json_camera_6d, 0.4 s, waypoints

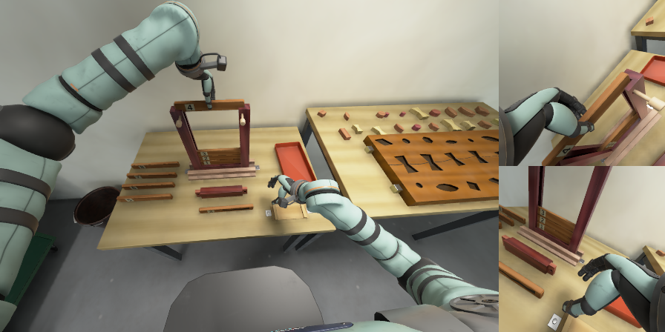R 79 93 565, -40 57 71, -8 -80 59, 49, tips 13 8 104, 18 70 106, 3 70 106. L -117 -185 494, 2 72 69, 0 69 -72, 7, tips 13 -30 105, 18 -50 104, 4 -49 102. Base. Camera 1344, 2 -60 -80
{"right": {"position": [0.079, 0.093, 0.565], "rotation": [-0.912, -0.181, -0.368, -0.082, -0.800, 0.594], "gripper": 0.049, "thumb": [0.013, 0.008, 0.104], "index": [0.018, 0.070, 0.106], "middle": [0.003, 0.070, 0.106]}, "left": {"position": [-0.117, -0.185, 0.494], "rotation": [1.000, -0.019, -0.012, 0.005, 0.692, -0.722], "gripper": 0.007, "thumb": [0.013, -0.030, 0.105], "index": [0.018, -0.050, 0.104], "middle": [0.004, -0.049, 0.102]}, "base": [0.000, 0.000, 0.000]}

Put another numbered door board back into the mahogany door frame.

{"right": {"position": [0.079, 0.093, 0.565], "rotation": [-0.912, -0.180, -0.368, -0.082, -0.800, 0.594], "gripper": 0.049, "thumb": [0.013, 0.008, 0.104], "index": [0.018, 0.070, 0.106], "middle": [0.003, 0.070, 0.106]}, "left": {"position": [-0.118, -0.109, 0.593], "rotation": [0.999, -0.039, 0.013, 0.038, 0.776, -0.630], "gripper": 0.000, "thumb": [0.013, -0.041, 0.102], "index": [0.018, -0.046, 0.102], "middle": [0.003, -0.045, 0.101]}, "base": [0.000, 0.000, 0.000]}
